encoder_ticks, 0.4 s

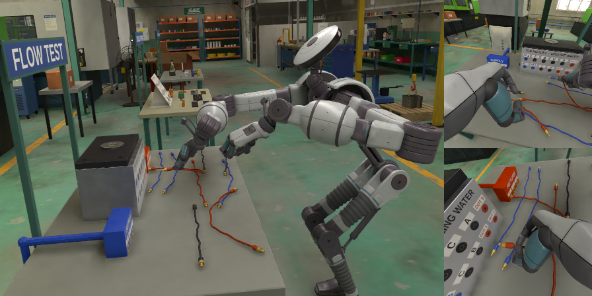R joints 120 7 -89 88 -130 100 1, 834 162 81, 59 36 -73, 9 -92 -38, 0, tips 25 46 134, 28 65 136, 9 56 79. L joints 146 100 -100 132 -104 56 -106, 596 399 203, 23 -51 -83, -91 -42 1, 10, tips 24 -37 133, 26 -79 136, 8 -55 92. Torso joints 311. Base. Camera 756 1872 667, -7 -96 -28, -99 9 -5
3410,2132,1035,3052,573,3191,2064,0,25,46,134,28,65,136,9,56,79,3710,3184,906,3555,861,2682,842,10,24,-37,133,26,-79,136,8,-55,92,311,0,0,2048

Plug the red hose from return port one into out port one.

3401,2112,1023,2963,584,3177,2131,0,26,62,125,31,50,126,9,56,79,3709,3184,905,3555,861,2681,842,10,24,-37,133,26,-80,136,8,-55,93,312,0,0,2048
